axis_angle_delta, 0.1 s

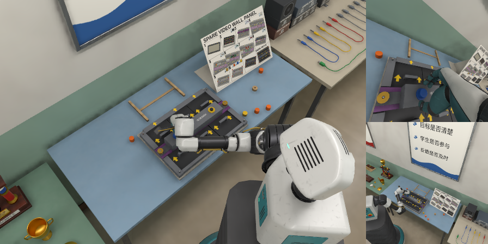R 352 -467 107, 0 0 -100, 27 -96 0, 40, tips 15 19 124, 24 74 125, 6 74 125, -10 40 63, -21 38 58. Base. Camera 258 340 1367, 5 -57 -82, -100 -7 -1

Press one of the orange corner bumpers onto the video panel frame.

position: 0.8 -0.1 1.8; rotation: 0.06 -0.02 1.00 1.0; gripper: 4.1; thumb: 0.0 -0.1 0.0; index: 0.0 0.1 0.0; middle: 0.0 0.0 0.0; ring: 0.0 0.0 0.1; little: 0.0 0.0 0.1
base: 0.0 0.0 0.0
